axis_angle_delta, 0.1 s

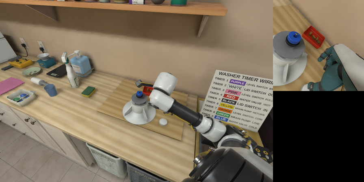R 388 -415 1068, 1 0 -100, 73 -69 1, 39, tips 15 10 125, 15 84 126, 6 43 74, -10 41 66, -21 39 59. Base. Head -35 40. Camera 61 -55 1537, 63 -44 -65, -57 -82 0

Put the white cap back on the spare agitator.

position: -3.0 -1.1 -4.6; rotation: 0.01 -0.01 -1.00 9.0; gripper: 3.8; index: 0.0 0.0 0.0; middle: 0.0 0.0 0.0; ring: 0.0 0.0 0.0; little: 0.0 0.0 -0.1
base: 0.0 0.0 0.0
